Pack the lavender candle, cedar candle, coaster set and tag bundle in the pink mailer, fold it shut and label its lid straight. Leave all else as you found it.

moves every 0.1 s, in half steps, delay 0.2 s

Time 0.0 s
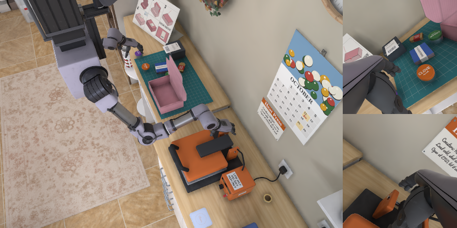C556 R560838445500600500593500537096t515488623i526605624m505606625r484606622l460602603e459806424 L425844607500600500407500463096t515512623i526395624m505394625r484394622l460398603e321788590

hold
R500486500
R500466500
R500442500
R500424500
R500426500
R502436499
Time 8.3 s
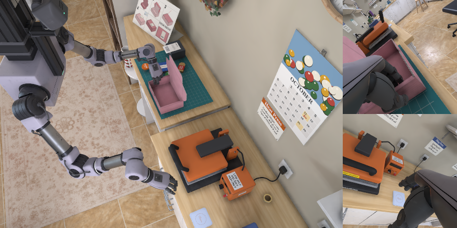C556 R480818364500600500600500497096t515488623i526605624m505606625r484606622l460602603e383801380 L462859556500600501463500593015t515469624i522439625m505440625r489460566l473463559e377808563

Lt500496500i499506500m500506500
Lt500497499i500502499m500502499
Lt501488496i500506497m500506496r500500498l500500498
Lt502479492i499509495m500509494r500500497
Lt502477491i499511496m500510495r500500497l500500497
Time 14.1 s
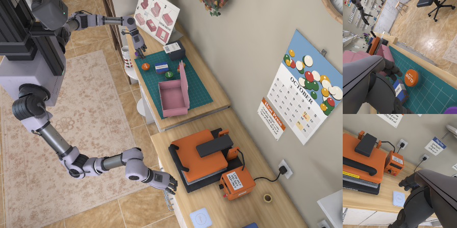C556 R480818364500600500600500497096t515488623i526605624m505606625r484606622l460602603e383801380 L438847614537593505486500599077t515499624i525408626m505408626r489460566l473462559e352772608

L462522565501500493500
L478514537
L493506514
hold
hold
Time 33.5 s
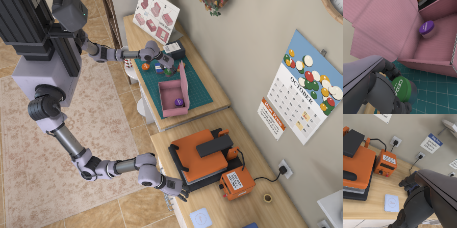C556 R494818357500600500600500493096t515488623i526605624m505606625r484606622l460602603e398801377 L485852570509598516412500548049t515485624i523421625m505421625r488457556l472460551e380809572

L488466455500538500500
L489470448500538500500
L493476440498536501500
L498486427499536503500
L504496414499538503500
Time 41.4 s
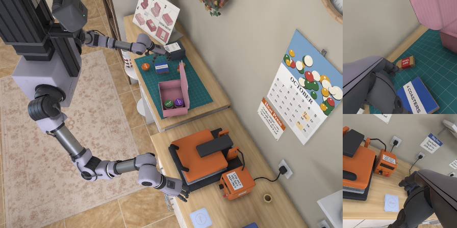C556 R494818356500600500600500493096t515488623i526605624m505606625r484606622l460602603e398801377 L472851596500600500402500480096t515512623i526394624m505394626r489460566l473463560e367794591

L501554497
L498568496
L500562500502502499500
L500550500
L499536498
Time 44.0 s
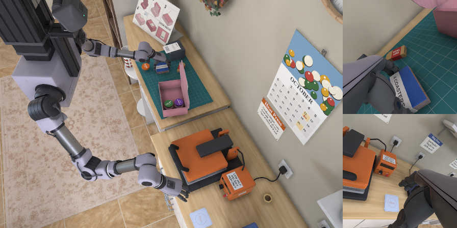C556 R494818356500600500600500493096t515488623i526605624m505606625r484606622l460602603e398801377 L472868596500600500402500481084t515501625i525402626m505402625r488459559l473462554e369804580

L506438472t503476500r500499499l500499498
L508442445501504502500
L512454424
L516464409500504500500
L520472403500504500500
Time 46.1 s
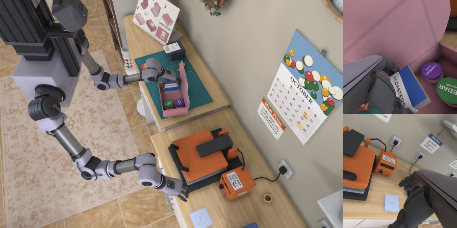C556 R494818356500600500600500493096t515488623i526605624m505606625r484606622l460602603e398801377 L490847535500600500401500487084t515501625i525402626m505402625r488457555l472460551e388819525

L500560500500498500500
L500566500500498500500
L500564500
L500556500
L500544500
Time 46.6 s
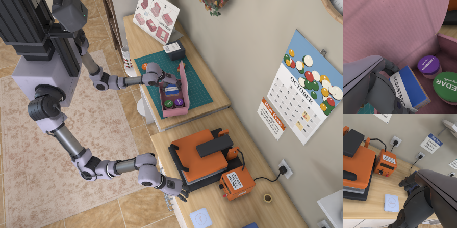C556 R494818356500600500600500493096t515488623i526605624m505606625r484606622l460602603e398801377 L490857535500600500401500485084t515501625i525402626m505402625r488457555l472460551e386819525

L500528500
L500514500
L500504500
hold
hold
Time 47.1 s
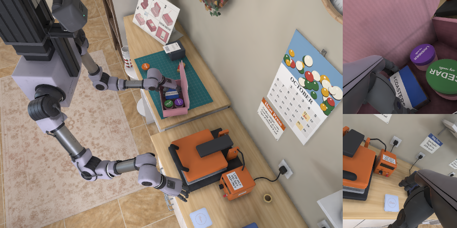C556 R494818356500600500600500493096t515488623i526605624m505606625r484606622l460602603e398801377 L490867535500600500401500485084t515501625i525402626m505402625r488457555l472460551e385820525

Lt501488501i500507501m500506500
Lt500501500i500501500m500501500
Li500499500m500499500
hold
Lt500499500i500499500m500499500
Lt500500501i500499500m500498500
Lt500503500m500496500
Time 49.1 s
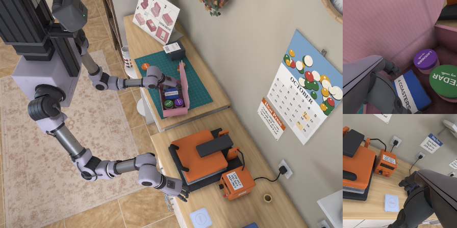C556 R494818357500600500600500493096t515488623i526605624m505606625r484606622l460602603e398801377 L490861535500600500401500485094t515507624i526397625m505398625r488457556l472460552e385820525

Lr500501505l500501504
Lr500501504l500501504
L500494500t500498500i500503500m500501500r500501504
L501472502t500495500i499506500m500505500r500501502
L499450507t500492500i499509500m500508500
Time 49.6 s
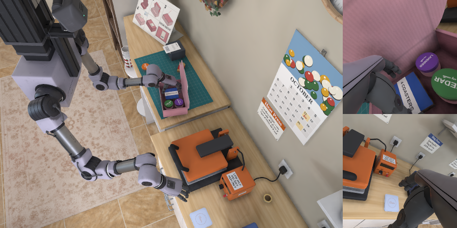C556 R494818356500600500600500493096t515488623i526605624m505606625r484606622l460602603e398801377 L490859535500600500401500485095t515508624i526399625m505398625r489459564l473462559e386820525

L493446525500502500500t500491500i499509500m500510500
L485454547500506500500t500490500i500505500m500511500
L476474573500508500500t500495500i499505500m500505500
L472490589500508500500t500495500i500504500m500505500
L467502598499510503500t500495500i500504500m500502500
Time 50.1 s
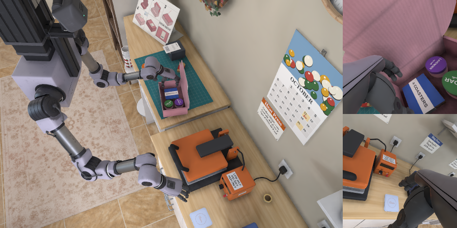C556 R494818356500600500600500493096t515488623i526605624m505606625r484606622l460602603e398801377 L488848541501600500401501488070t515496624i524410625m505411625r489460566l473462559e386820530

L470504599498510501500t500499500i500501500m500501500
L476504599500510500500t500498500i500502500m500502500
L486504592500512500500t500501500i500501500m500501500
L514504585500516500500i500500501
L543506578500518500500i500499500
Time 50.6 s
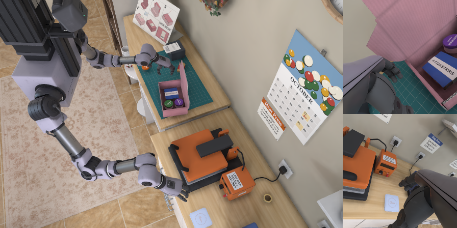C556 R494818357500600500600500493096t515488623i526605624m505606625r484606622l460602603e398801377 L480848567500600500400500497062t515492624i524415625m505414625r489460566l473462559e376814563

L567506568500520500500
L579508565500522500500
L585508564499524498500
L582508562501522497500
L572506553502518499500
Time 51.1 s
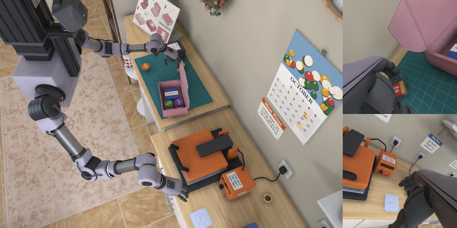C556 R494818356500600500600500493096t515488623i526605624m505606625r484606622l460602603e398801377 L494850586499600500401499515063t515492624i524414625m505414625r489460566l473462559e388803577

L557504539502516499500
L533502521
L511502506
hold
hold
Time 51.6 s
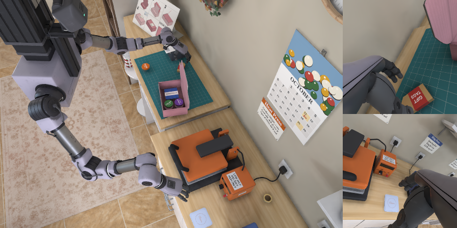C556 R494818357500600500600500493096t515488623i526605624m505606625r484606622l460602603e398801377 L508851597500600500404500528063t515492624i524414625m505414625r489460566l473462559e412794573

L500528500500498500500
L500556500500496500500
L499568498
L500564500
L500550500
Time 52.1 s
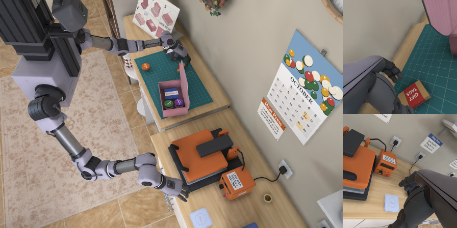C556 R494818356500600500600500493096t515488623i526605624m505606625r484606622l460602603e398801377 L508859597500600500404500527063t515492624i524414625m505414625r489460566l473462559e414794571

L500536500
L500518500
L500506500501498502500
hold
hold
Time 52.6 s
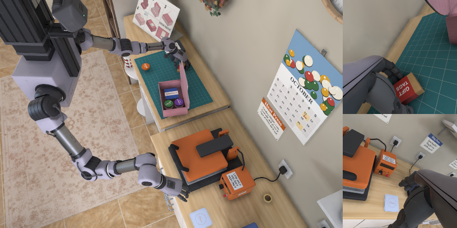C556 R494818357500600500600500493096t515488623i526605624m505606625r484606622l460602603e398801377 L508869597500600500404500526063t515492624i524414625m505414625r489460566l473462559e420792567

Lt500499500i500502500m500502500
Lt500495500i499505500m500505500
L498502501500500500500t500492500i499508500m500509500
Lt500489500i499510500m500512500
Lt500489500i499511500m500512500
Lt500490500i499511500m500512500
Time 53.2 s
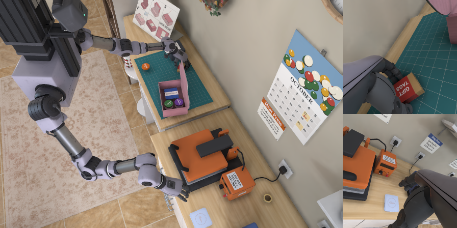C556 R494818357500600500600500493096t515488623i526605624m505606625r484606622l460602603e398801377 L508869597500600500403500526052t515487625i523421625m505420625r489460566l473462559e420792567

Lt500494500i499511500
Lt501493498i500503499m500503498r500500499l500500499
Lt501483496i500505498m500506497r500500497l500500497
Lt502475494i499509497m500509496
Lt502478495r500500497l500500498
Lt502477495i499513497m500513496r500500497l500500498
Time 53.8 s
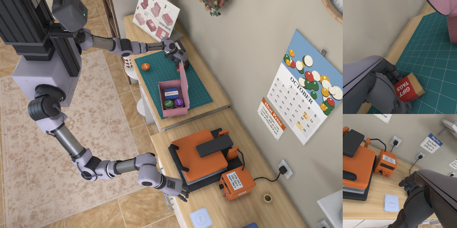C556 R494818357500600500600500493096t515488623i526605624m505606625r484606622l460602603e398801377 L508869597500600500403500526040t515482624i523428626m505428625r489460565l473462558e420792567

Ll500500498
Lr500500497l500500498
hold
L500498500r500499497l500499498
L500484500
L497464499
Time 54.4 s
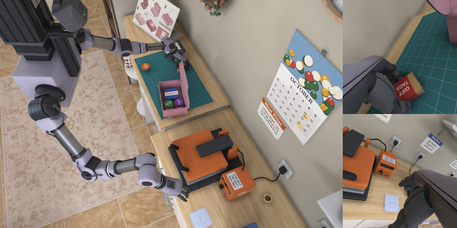C556 R494818357500600500600500493096t515488623i526605624m505606625r484606622l460602603e398801377 L508869597500600500403500526039t515481624i523428625m505428625r489460559l473462554e420792567

L489446494r500499498l500499498
L475438482500498500500
L455442464500496500500
L436452449500494500500
L425460438498494501500
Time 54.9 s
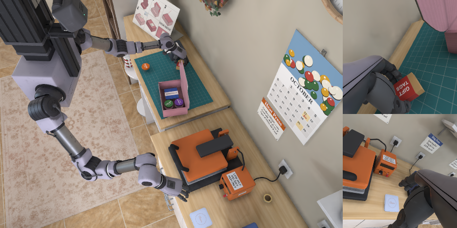C556 R494818357500600500600500493096t515488623i526605624m505606625r484606622l460602603e398801377 L506859595500600501403500525038t515482624i523428625m505428625r488458556l472461551e410797571

L428464435498492501500
L439468426498490501500
L447474414498488501500
L459482406498484501500
L470484402498482501500
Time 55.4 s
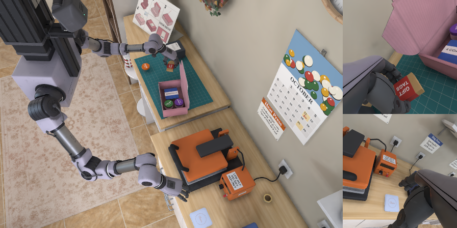C556 R494818357500600500600500493096t515488623i526605624m505606625r484606622l460602603e398801377 L488847579500600501402500518038t515482624i523428625m505428625r488458556l472460551e384804577

L485490396498480501500
L503498397500478500500
L523508399500478500500
L536514405500478500500
L539514417500480500500
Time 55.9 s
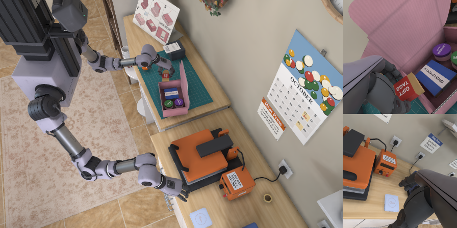C556 R494818357500600500600500493096t515488623i526605624m505606625r484606622l460602603e398801377 L482844553500600500400500501038t515482624i523428625m505428625r488458556l472460551e380817553

L534512430501484502500
L520508459
L507502486502498499500
hold
hold
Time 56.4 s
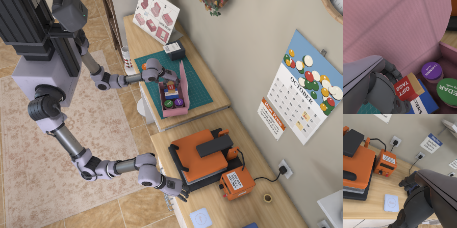C556 R494818356500600500600500493096t515488623i526605624m505606625r484606622l460602603e398801377 L490847534499600500401499486038t515482624i523428625m505428625r488458556l472460551e389819524

L500518500497500499500
L500536500
L500548500
L502550499
L500544500
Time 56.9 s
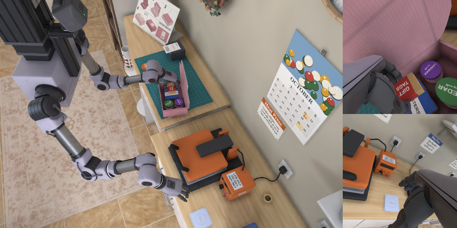C556 R494818357500600500600500493096t515488623i526605624m505606625r484606622l460602603e398801377 L490851534500600500401500486038t515482624i523428625m505428625r488458556l472460551e388819524

L498536501
L500524500
L500516500
hold
hold
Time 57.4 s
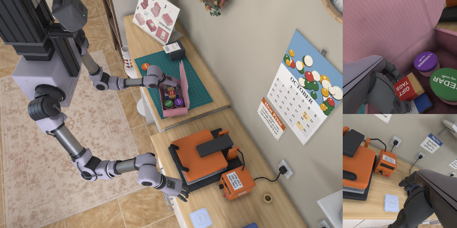C556 R494818356500600500600500493096t515488623i526605624m505606625r484606622l460602603e398801377 L491861534500600500401500486038t515482624i523428625m505428625r488458556l472460551e386819525

hold
Lt501488498i500506499m500506498
Lt500501500i500501500m500501500
Li500499500m500499500
hold
Lt500499500i500499500m500499500
Lt500501500i500498500m500499500
Lt500504500i501494500m500494500r500500501
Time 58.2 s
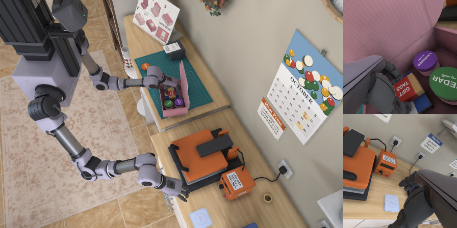C556 R494818357500600500600500493096t515488623i526605624m505606625r484606622l460602603e398801377 L491862534500600500401500486042t515484624i523427625m505427625r488458556l472460551e386819525

Lt500508500i501491500m500489500r500501505l500501504
Lt500508500r500502506
Lt500504500m500493500r500502506l500501505
Lt500499500m500496500r500501505l500501505
Lr500500504
hold
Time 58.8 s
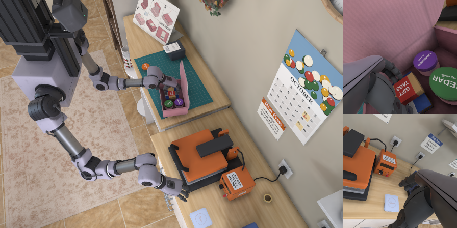C556 R494818357500600500600500493096t515488623i526605624m505606625r484606622l460602603e398801377 L491862534500600500401500486060t515492624i524417625m505416625r489460562l473462555e386819525

Ll500500501
Lm500500501
Lm500501500
hold
L500492500t500502500i500497500m500498500
L501472502500498500500
L499448503m500499500
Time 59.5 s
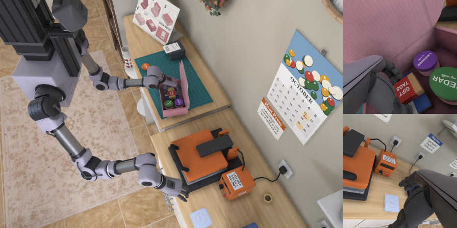C556 R494818356500600500600500493096t515488623i526605624m505606625r484606622l460602603e398801377 L491862534500600500401500486059t515490624i524417625m505415625r489460566l473462559e386819525

L492428501
L476422505m500501500
L457424511
L445434514
L447448513
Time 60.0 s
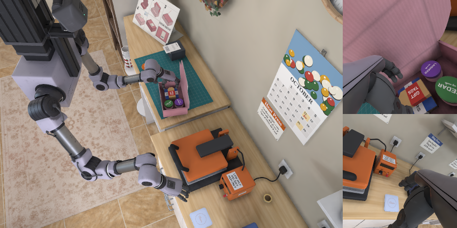C556 R494818356500600500600500493096t515488623i526605624m505606625r484606622l460602603e398801377 L487846535501600500401501485062t515492624i524414625m505414625r489460566l473462559e386819524

L463466509
L481484506
hold
hold
hold
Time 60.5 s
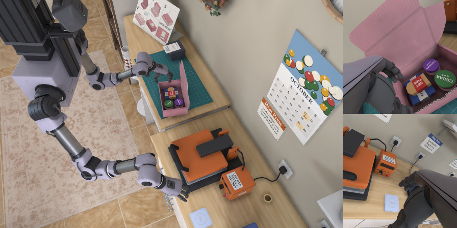C556 R494818356500600500600500493096t515488623i526605624m505606625r484606622l460602603e398801377 L477836537501600500401501485062t515492624i524414625m505414625r489460566l473462559e380821527

B497504505
B491513518
B482527536
B475537550
B470543558
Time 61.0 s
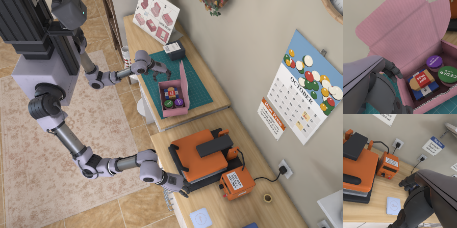C556 R496818364500600500600500496096t515488623i526605624m505606625r484606622l460602603e398801380 L473836544500600500402500481062t515492624i524414625m505414625r489460566l473462559e378821529

B471542557
B476535547
B484523532
B493509513
hold
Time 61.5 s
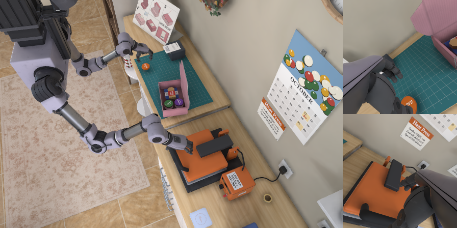C556 R500818415500600500599500515096t515488623i526605624m505606625r484606622l460602603e402801411 L444836588500600500407500463062t515492624i524414625m505414625r489460566l473462559e353821554

hold
L500500500501500502500
hold
hold
hold
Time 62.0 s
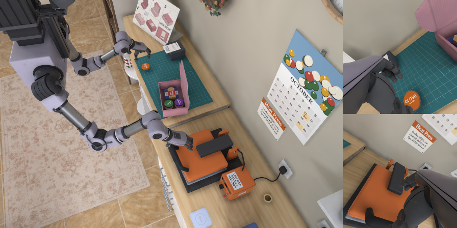C556 R500818417500600500599500516096t515488623i526605624m505606625r484606622l460602603e402801414 L442836589500600500407500462062t515492624i524414625m505414625r489460566l473462559e350821556

hold
Rr501490501l501498501
Rr504458494l505476507
Rr505437467l511447495
Rr503450447l512440467
Rr501479458l507463454
Rr500497480l501491466
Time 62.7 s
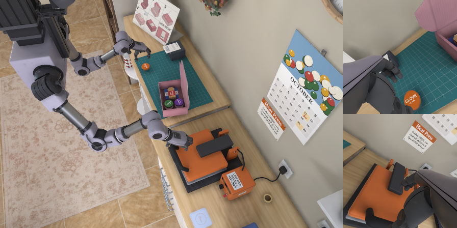C556 R500818417500600500599500516096t515488623i526605624m505606625r489549602l469559605e402801414 L442836589500600500407500462062t515492624i524414625m505414625r489460566l473462559e350821556

Rr500499493l499502485
Rr500500495l500501494 Li500501500
R502498510504500500500t500504501i500497501m500496500 L509496496497502499500t500496500i500504500m500504500
R507496527509500501500t500507501i499493501m500493500 L522488491490502498500t500493500i499507500m500507500
R510494541513500501500t500509501i499490501m500490500 L535482486485504495500t500490500i499510500m500510500
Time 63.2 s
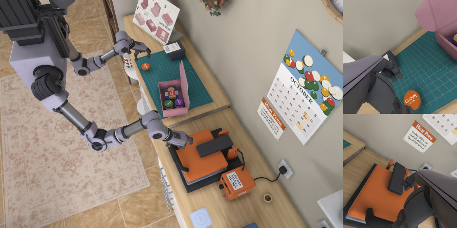C556 R500818417500600500599500516096t515488623i526605624m505606625r489540567l473538561e402801414 L442836589500600500407500462062t515492624i524415625m505414625r489460566l473462559e350821556

R512492549518500501500t500510500i499490500m500490500 L543480482484504493500t500489500i499511500m500511500
R512492551520500502500t500510500i499491500m500489500 L545480479482506492500t500490500i499510500m500511500
R515490559522498502500t500511500i499490500m500489500 L551476477480506493500t500497500i500505500m500505500
R515490563522498502500t500511500i499490500m500489500 L554474480477506492500t500497500i500503500m500503500
R515490563522500502500t500511500i499490500m500489500 L555474477477506492500m500502500
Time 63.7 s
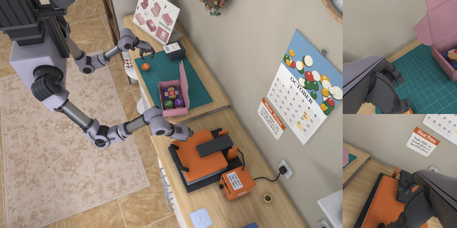C556 R503816429498599515599499516073t515503624i524590626m505591625r489540566l473538560e405801419 L453832584504599486406499466033t515478624i523430625m505430625r489460566l473462559e358819559

R515492563522500502500t500511500i499490500m500489500 L552476479479506491500t501491498i500505499m500505498r500500498l500500499
R515492563524500501500t500510500i499490500m500489500 L555476475477506492500t500498500i500501500m500501500r500500501l500500501
R515490563524500501500t500510500i499494500m500495500 L554476478477506492500i500499500m500499500r500500501l500500501
R515490563524500501500t500507500i499494500m500495500 L555474477477506492500m500498501
R514492561522500502500t500503500i500495500m500496500 L554476478479506491500
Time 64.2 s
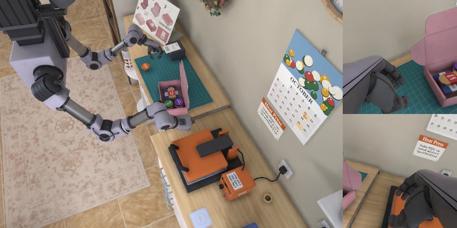C556 R506814447497594535599497516039t515519624i523574626m505573625r489540566l473538560e409801427 L467825577509594466404500472025t515473624i522433625m505433625r489460566l473462560e369815564

R514492561522500502500t500499500i500498500m500499500 L554476478479506491500l500500499
R515492563522500502500t500506499i500495499m500496499r500500499l500500499 L554476478479506491500
R515492563522498502500t500501500i500499500m500499500r500500499l500500499 L554476478479506491500
R513492562522498502500t500503500i500498500m500498500 L553476476477506492500
R514492561522500502500t500499500i500502500m500501500r500500501l500500501 L554476478477506492500
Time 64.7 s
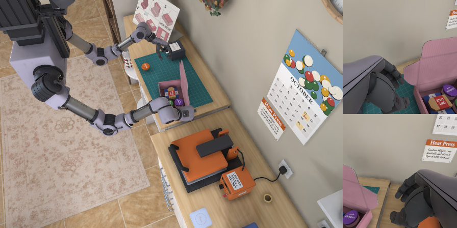C556 R510811464495585553599496516027t515526624i522567625m505568625r489540566l473538559e412800435 L482818571513584448403502478028t515475624i522431625m505432625r489460566l473462559e379810567

R515492563524500501500t500499500i500501500 L554476478479504491500
R515492563524500501500 L555478475479504491500
R514494559522500500500 L551478477480506493500
R513494557520500501500 L550478479480506493500
R511494552518500501500 L544480482484504493500
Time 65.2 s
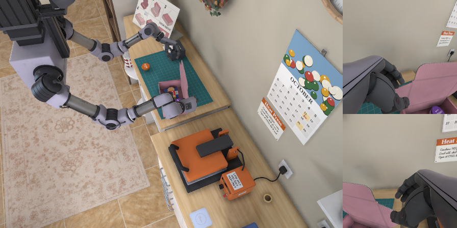C556 R514808481493572570599494516028t515526624i522568626m505569625r489540566l473538560e414798443 L496811564516571432402504482028t515475624i522431625m505432625r489460566l473462559e389803569

R509494544516500502500 L536486483485502495500
R506496530512500502500 L527490487490502496500
R503498514
L502498499
hold
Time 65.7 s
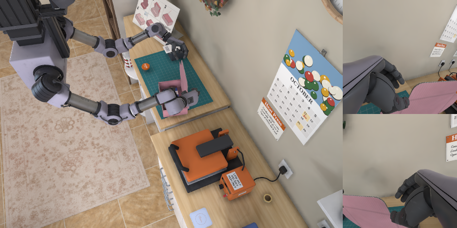C556 R516807493492561578599493515028t515525624i522568626m505569625r489540566l473538560e416797449 L506807559516561423401507485028t515475624i522431625m505432625r489460566l473462559e397796570

hold
hold
hold
R501500497 L501502497
hold
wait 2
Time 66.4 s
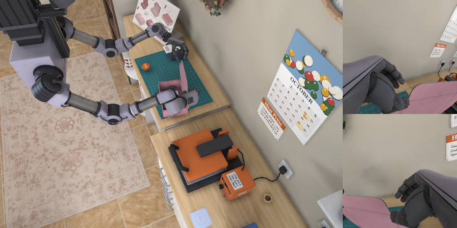C556 R516807493492561578599493515028t515525624i522568626m505569625r489540566l473538560e416797449 L506807559516562423401507485028t515475624i522431625m505432625r489460566l473462559e398796570

R498500516t500501500i500497499m500499500 L501500487t500497500i500501500m500502500
R494502533t500504500i499494499m500496500 L501500471t500494500i500504500m500505500
R492502544i500495500 L504500462m500505500
R491502547501502497500t500504500m500496500 L503500460t500495500i500504500m500505500
R492500538t500503500i500496500m500496500 L503500466499502498500t500495500i500504500m500505500
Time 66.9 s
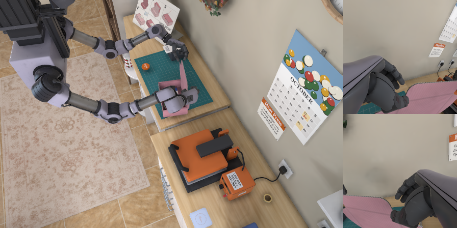C556 R515807497492561578599494515023t515528624i522564625m505566625r489540566l473538560e416797451 L507807555516562423401507485021t515471625i522434625m505435625r489460566l473462559e398796568

R494500526t500503500i500495500m500496500 L501500476t500496500i500504500m500505500
R497500514499500498500t500503500i500495500m500496500 L502500488501500497500t500495500i500505500m500505500
R500500504500500496500t500504500i500496500m500496500 L500500496500498496500t500495500i500505500m500505500
R497502499500500496500i500495500m500496500 L499500498500500496500t500495500i500505500m500505500
R499500498500500496500t500504500i500495500m500496500 L497500499500500496500t500495500i500505500m500506500
